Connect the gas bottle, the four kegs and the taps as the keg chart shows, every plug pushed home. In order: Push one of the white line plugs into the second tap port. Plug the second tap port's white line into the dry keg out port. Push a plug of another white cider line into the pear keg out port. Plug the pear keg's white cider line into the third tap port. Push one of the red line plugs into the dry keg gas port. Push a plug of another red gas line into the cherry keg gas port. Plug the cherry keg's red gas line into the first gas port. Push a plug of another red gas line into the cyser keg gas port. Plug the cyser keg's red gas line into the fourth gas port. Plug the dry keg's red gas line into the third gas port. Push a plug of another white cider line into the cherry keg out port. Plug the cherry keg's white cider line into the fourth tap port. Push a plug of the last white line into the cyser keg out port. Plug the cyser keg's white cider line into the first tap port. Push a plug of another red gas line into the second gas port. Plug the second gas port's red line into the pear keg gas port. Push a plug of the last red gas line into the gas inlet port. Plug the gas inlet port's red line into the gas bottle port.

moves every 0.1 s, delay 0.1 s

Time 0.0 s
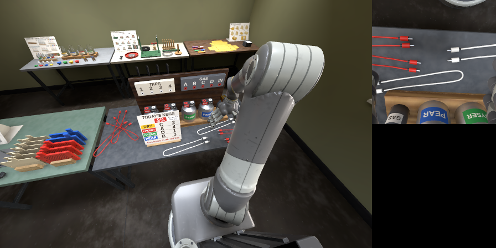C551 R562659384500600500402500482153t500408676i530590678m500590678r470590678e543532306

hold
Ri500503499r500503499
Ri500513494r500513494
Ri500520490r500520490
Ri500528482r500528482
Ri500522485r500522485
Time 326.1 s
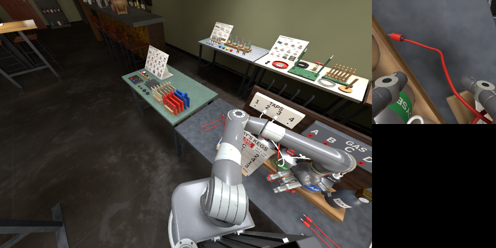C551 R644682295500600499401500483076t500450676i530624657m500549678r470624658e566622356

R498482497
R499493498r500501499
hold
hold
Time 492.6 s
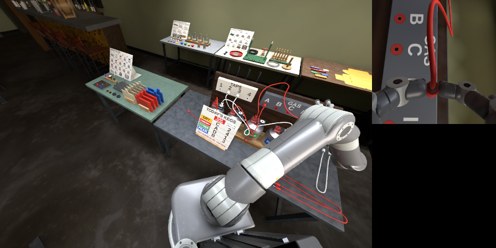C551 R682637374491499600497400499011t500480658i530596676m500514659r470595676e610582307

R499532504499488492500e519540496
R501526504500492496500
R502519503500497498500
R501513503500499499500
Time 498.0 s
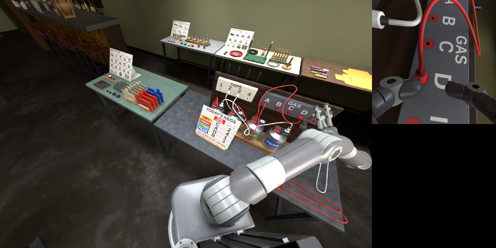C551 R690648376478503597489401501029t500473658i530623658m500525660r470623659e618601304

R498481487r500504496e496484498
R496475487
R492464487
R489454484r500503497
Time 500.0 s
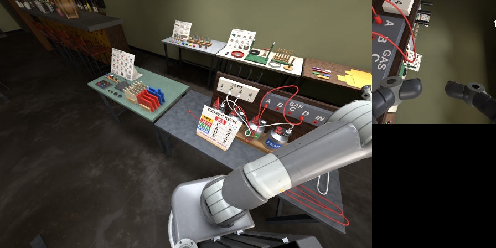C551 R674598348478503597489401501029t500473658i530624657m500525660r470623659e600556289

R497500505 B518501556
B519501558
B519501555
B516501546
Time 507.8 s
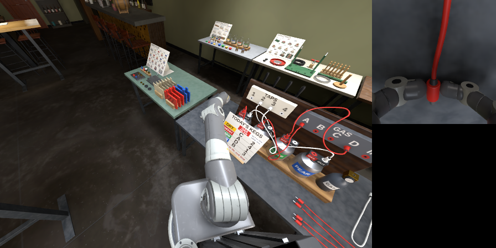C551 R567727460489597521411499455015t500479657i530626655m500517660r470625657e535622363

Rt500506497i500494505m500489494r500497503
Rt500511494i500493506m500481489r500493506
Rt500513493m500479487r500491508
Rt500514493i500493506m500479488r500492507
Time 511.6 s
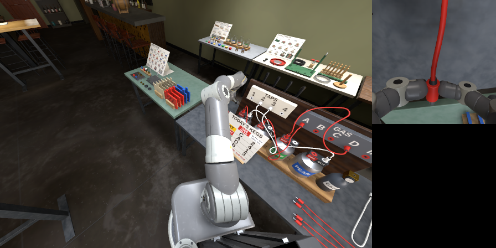C551 R581674447490597523411501455011t500481657i530594676m500515659r470595676e530580354

R520455477500508496500m500478486
R520455475501514496500t500513493
R520456474503520496500
R519459473504524497500
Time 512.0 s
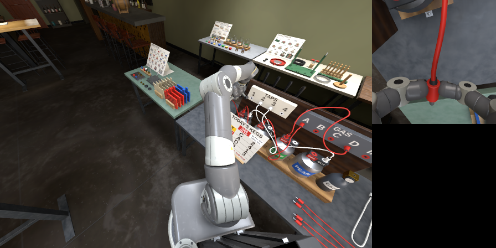C551 R590654436499597526405507470011t500481657i530594676m500515659r470595676e524566346

R516464473506525497500
R515469474507525497500e472482480
R514473476509525498500
R513476477510525498500
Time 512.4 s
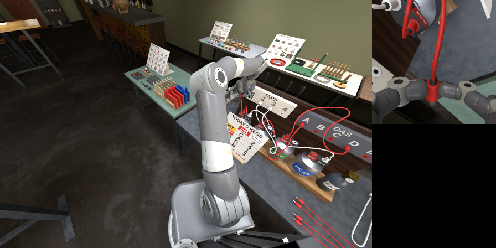C551 R598638424514593534401512508011t500481657i530594676m500515659r470595676e513556337

R512478477511524499500
R511481478512523500500
R511483478513523500500
R510485479514523501500
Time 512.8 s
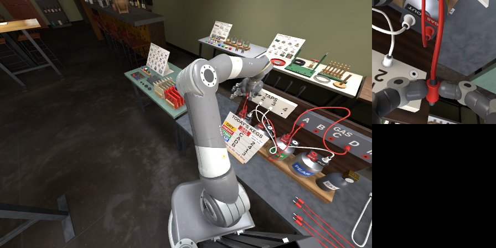C551 R603629415528586543411507545011t500481657i530594676m500515659r470595676e503551328

R510486479514522501500
R510488479514521502500
R510489479515521503500
R511490478516521503500
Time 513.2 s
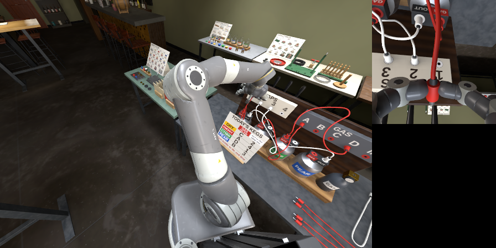C551 R608623405541576549431491572011t500481657i530594676m500515659r470595676e496548321

R511491478516521503500
R510492478516521504500
R511493479516520505500
R512494478516520505500
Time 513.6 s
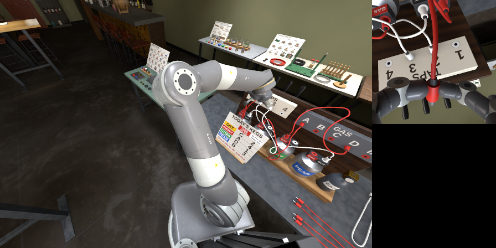C551 R613619395554566552458467585011t500481657i530594676m500515659r470595676e490547315

R512495477516520506500
R511495477517519506500
R512496477517519506500
R514497476516519506500
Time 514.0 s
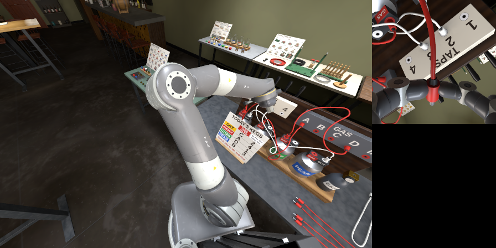C551 R618616386562559551484445582011t500481657i530594676m500515659r470595676e489546312

R514498476516520506500e496500498
R514500475517520507500e497501500
R515501475517519506500
R516501475517519506500
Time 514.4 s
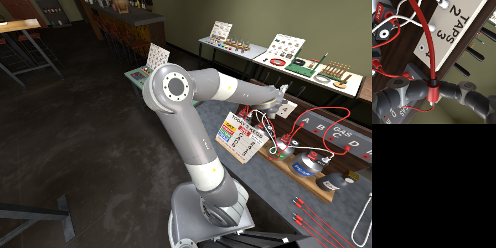C551 R624616375571553546514426565011t500481657i530594676m500515659r470595676e487546311

R517502474517519506500
R517504473517519506500e499508512
R518506474517519505500e498513518
R518507475518519504500e500515521
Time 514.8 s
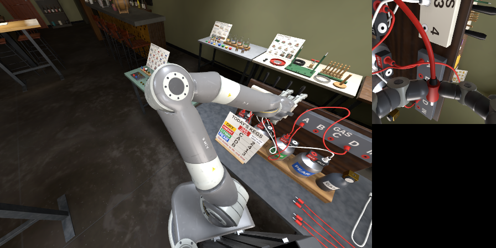C551 R631617364579549537536414536011t500481657i530594676m500515659r470595676e487547313

R519509475519518504500
R520510475520517503500
R521512475520516502500
R521514476521516501500
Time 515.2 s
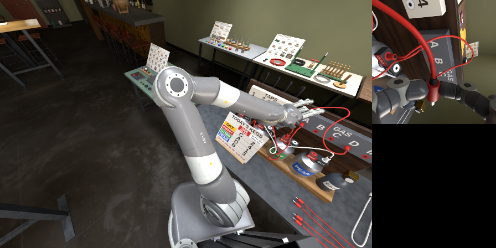C551 R640620352585544528546411498011t500481657i530594676m500515659r470595676e489554324

R522515478522515501500
R523517479522514501500e520524531
R523519480523513500500e523525530
R523520482523512500500e527523528
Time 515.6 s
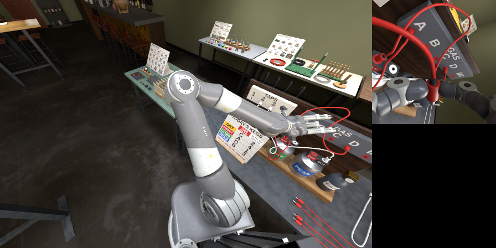C551 R651628341591536520542421454011t500481657i530594676m500515659r470595676e498567341

R523521484524511500500e531521525
R523522485525510499500e534519522
R523523486525509499500e536518519
R523523486524508499500e539516516
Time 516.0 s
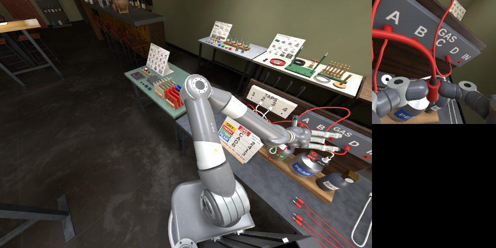C551 R660636334594529517532441426011t500481657i530594676m500515659r470595676e509574348

R524524487525507501500e543508511
R524524489525507503500e545501505
R522523492524506504500e544497500
R520521494521505504500e544490494
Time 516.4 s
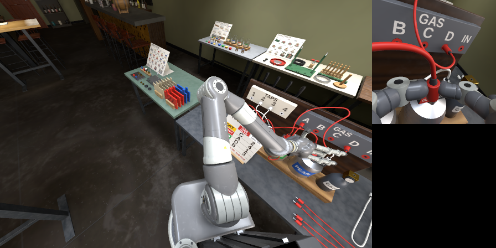C551 R672648328596524516521479404011t500481657i530594676m500515659r470595676e532578353

R516518496514503503500e538487491
R512513498508502502500e527493493
R506507500504501501500
Rt500511494m500480488
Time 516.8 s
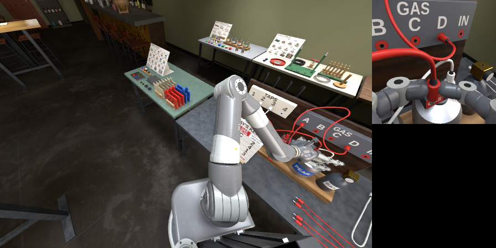C551 R678655327596524516516498401011t500481657i530594676m500515659r470595676e543576351

Rt500508496i500498501m500485491r500497501
Rt500505498i500497501m500490495
Ri500498501r500498501
Ri500501500r500501500
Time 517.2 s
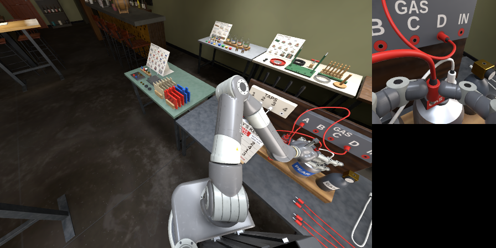C551 R678655327596524516516499401012t500480658i530592677m500515660r470592677e544576351

hold
hold
hold
hold
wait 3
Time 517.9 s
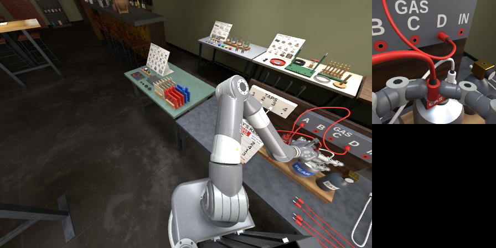C551 R678655327596524516516499401012t500480658i530594677m500515660r470594677e544576351

hold
hold
hold
hold
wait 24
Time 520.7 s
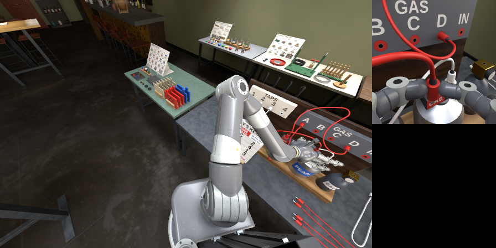C551 R678655327596524516516499401012t500480658i530594677m500515660r470594677e544576351

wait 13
R511500502
R522501504
R526502505
R524502504500499501500t500508496m500489495e517506499
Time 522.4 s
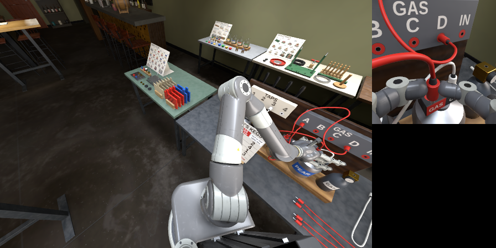C551 R685656328596524516516499401012t500480658i530594677m500515660r470594677e550577351

R519501503t500509495m500487494r500501500e514506500
R514500502t500510494m500485492e511503499
R508500502500500500500m500486492r500499500e506501499
Rt500506496i500499500m500490495e502500499
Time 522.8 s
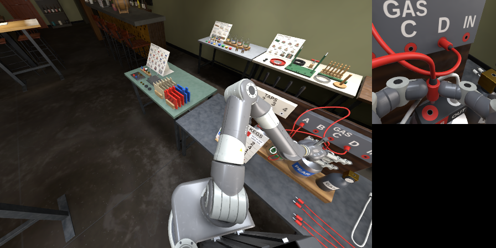C551 R692656329596525516517499401011t500480658i530594677m500515660r470595676e554579350

hold
hold
Ri500501500r500501500
hold
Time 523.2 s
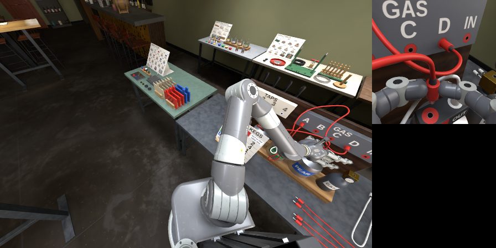C551 R693656330596524516517499401012t500480657i530593677m500515660r470593677e555579350

hold
hold
hold
hold
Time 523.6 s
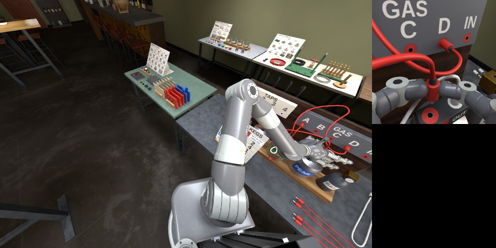C551 R693656330596524516517499401012t500480657i530594677m500515660r470594677e555579350

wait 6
R500506500
R500513500501501500500e507503500
R500516500e511500497
R500514501
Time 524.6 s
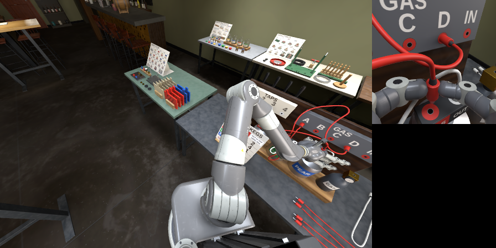C551 R693660329596524516516500401012t500480657i530594677m500515660r470594677e556580350

R500511500
R499508501
R499506501501500501500
R500505500
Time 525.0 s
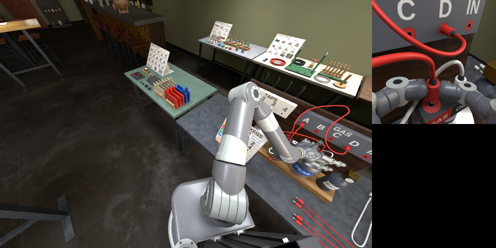C551 R692665330596525516516501401012t500480657i530594677m500515660r470594677e559582350

R500505500
R500506500
R500506499t500508496m500487493
R500506500t500510496m500484492
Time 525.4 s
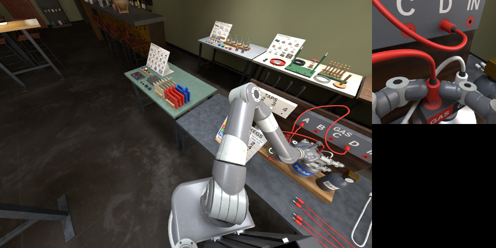C551 R693666330596524516516501401012t500480657i530594677m500515660r470594677e560583351

R501505500t500511495m500482490
Rt500512494m500480489
Rt500514493m500478487
hold
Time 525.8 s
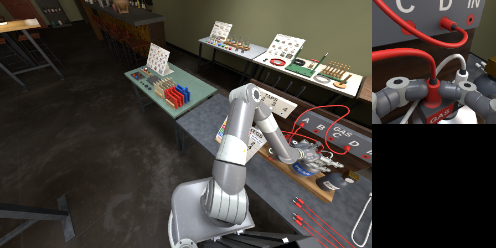C551 R693667330596525516516501401011t500481657i530594677m500514659r470594677e560584351

Rm500477487
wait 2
R500502500t500513494i500503498m500480488r500503498
R500501500499500501500t500506497i500515492m500490494r500515492
R501501500497499506500t500499500i500517491m500502499r500522487
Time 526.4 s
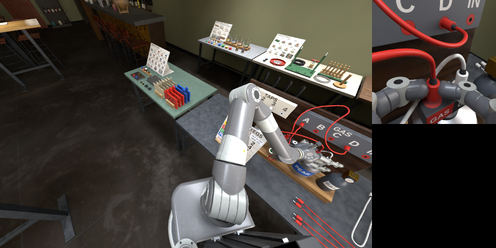C551 R692667330596525516516501401011t500481657i530596676m500514660r470596676e560583351

R501500500495498512500t500496501i500521487m500506501r500526482
R501500499494498516500t500496501i500516489m500506501r500517487
R501500499493498516500t500496501i500513490m500506501r500510492
R501499500493498516500i500508493m500503500
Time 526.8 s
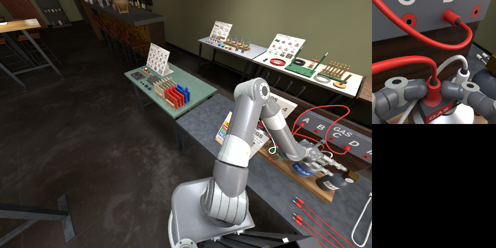C551 R692667330590540516518498402018t500479657i530617664m500519660r470620660e562572344

R500499500493498516500t500497501m500500499r500502499
R500499499494498517500
R500498499494498516500i500503497m500499500
R501497499496498509500i500504496
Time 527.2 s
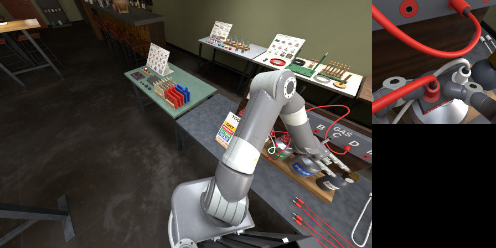C551 R692667329576563513522492403022t500476658i530621660m500521660r470625657e570553324

hold
Rt500500501
Rt500504500i500503497m500496500
Rt500505500m500495500
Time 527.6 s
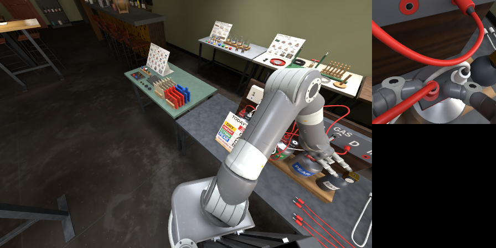C551 R692667329573567512524491403023t500475658i530622660m500521660r470625657e571552321

Rt500505500m500495500
Rt500499500m500495500
Rt500500499m500499499
Rt500506497i500502498m500491495r500498502
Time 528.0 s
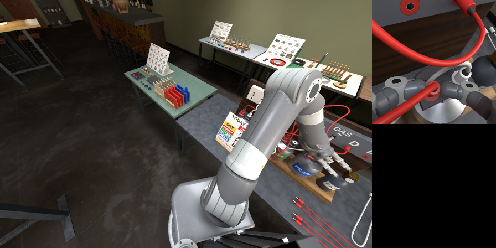C551 R692667330573568512524491403016t500478659i530621661m500517660r470625657e571551321

Rt500513494i500498501m500483490r500494505
Rt500516492i500495504m500478487r500491508
Ri500494505r500492507
R500499499t500515492i500495503m500479488r500492506
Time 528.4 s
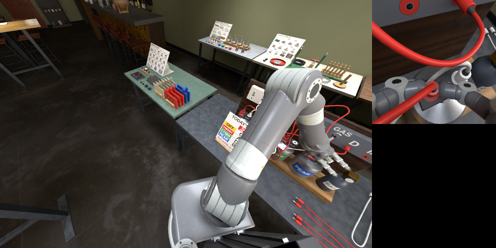C551 R692667330573568512524491403012t500479658i530614666m500514659r470618663e571551321

R500497499i500496502r500492506
R500493499t500515492i500497502m500478487r500494504
R500488499t500516492i500492505r500498501
R500484499
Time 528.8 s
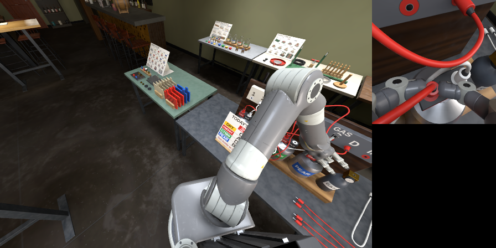C551 R692665329573568512524491403011t500479658i530609669m500514659r470607671e570550319

R500483500i500495503r500502499
R500484500i500497501
R500486500
R500492500i500497501
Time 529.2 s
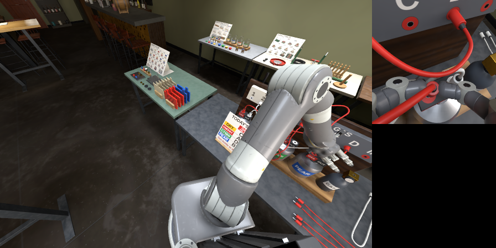C551 R692659329573567512524491403011t500480658i530603673m500514659r470605672e569546316

Ri500495502
hold
Rt500516491i500495502
hold
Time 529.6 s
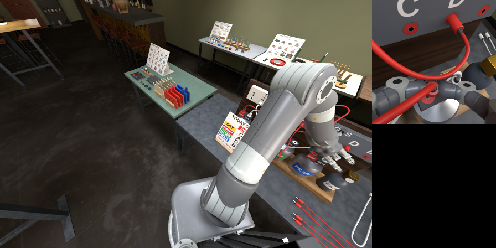C551 R692657329573568512524491403011t500480658i530596676m500514659r470607671e568545314

hold
hold
hold
hold
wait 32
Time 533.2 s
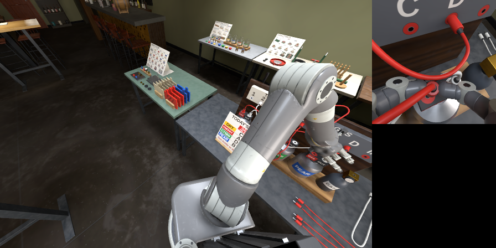C551 R692657329573568512524491403011t500480658i530595676m500514659r470607671e568545314

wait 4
R494492496
R488483492499499500500
R485472490492493499500
R487465490484486498500
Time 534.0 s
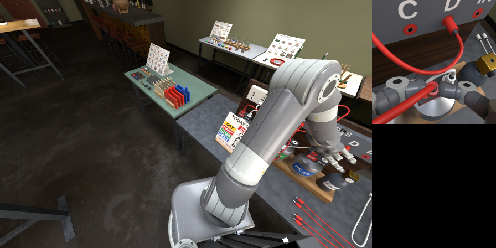C551 R688650327573567512528486405011t500480658i530595676m500514659r470607671e563540309

R491462491481482497500
R493462493481482497500
R495464494480482497500
R496466496480482496500e492486462
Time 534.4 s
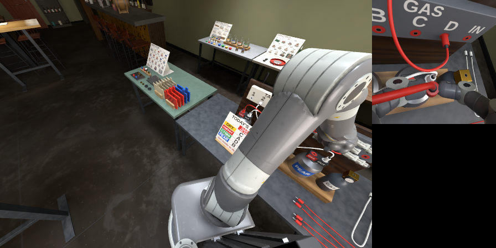C551 R685634323573567512551458425011t500480658i530595676m500514659r470607671e556531294

R497469497481482495500e492489467
R497471498481483496500
R498475500481483496500
R499478501481483496500
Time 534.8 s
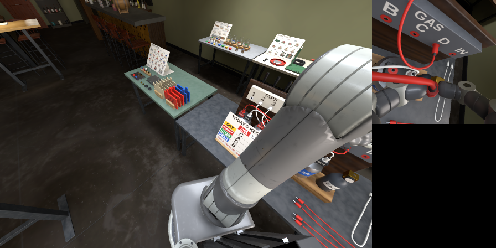C551 R684622322574566512563438452011t500480658i530595676m500514659r470607671e553527284

R499482502480483496500
R499484503480482495500
R500487504481483495500
R500489504481483495500
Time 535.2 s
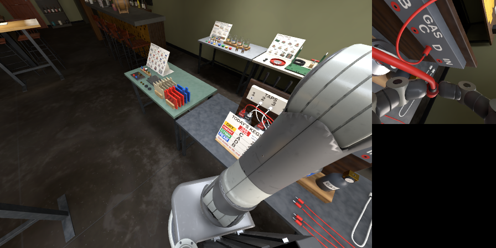C551 R684613323576564512565424496011t500480658i530595676m500514659r470607671e550526278

R500491505480483495500
R500493504480484495500
R501496505480484496500
R501498505480484496500
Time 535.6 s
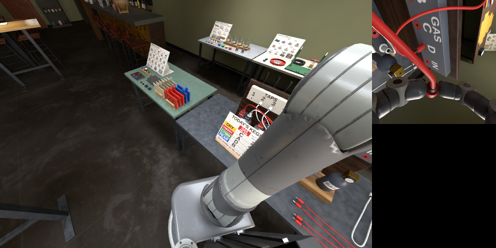C551 R684611325577563512557424531011t500480658i530595676m500514659r470607671e549526278

R501500505480483495500
R501501505480483495500
R501503505479484495500
R501505505479485495500
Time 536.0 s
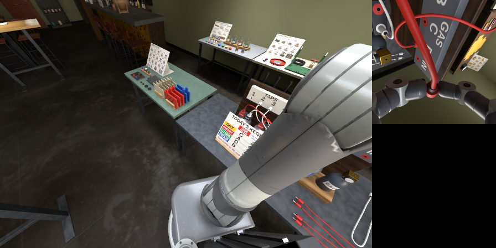C551 R684611328578561513537439570011t500480658i530595676m500514659r470607671e550526279

R501507504480485495500
R502508504480484495500
R502510503479484495500
R501512503479485496500
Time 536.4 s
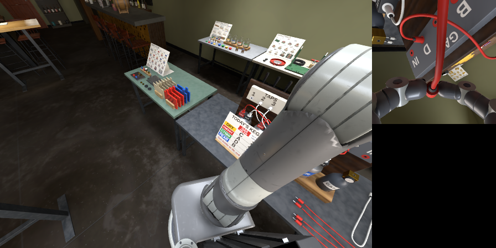C551 R685614329579559513516460590011t500480658i530595676m500514659r470607671e552527281

R501514502479485496500
R502516501479484495500
R502518500479484495500
R503520500479485495500e510504507
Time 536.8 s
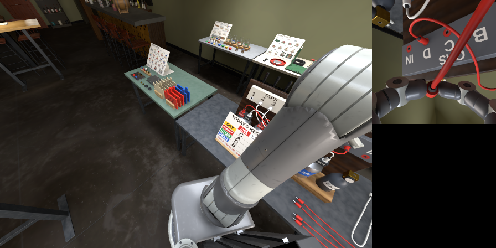C551 R686622330580558513488495599011t500480658i530595676m500514659r470607671e555528285

R503521499479486496500e512505506
R503521498481487496500
R504521499482487496500
R504523500482487496500
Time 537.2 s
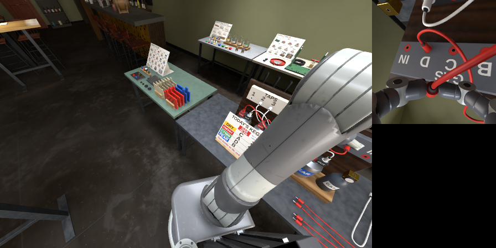C551 R687630330581557512470523593011t500480658i530595676m500514659r470607671e559530287

R506524500482488496500
R507525500482488496500
R509526502482488496500
R511526503483488497500
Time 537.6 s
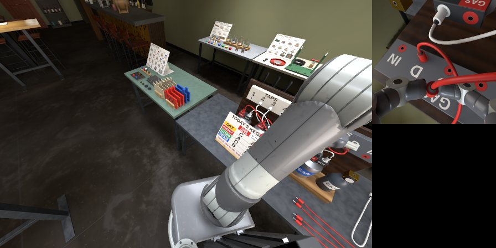C551 R691642330582556512455552572011t500480658i530595676m500514659r470607671e569535294

R512524504485490497500
R513521505488492497500
R512518507491493498500
R512514507493495499500
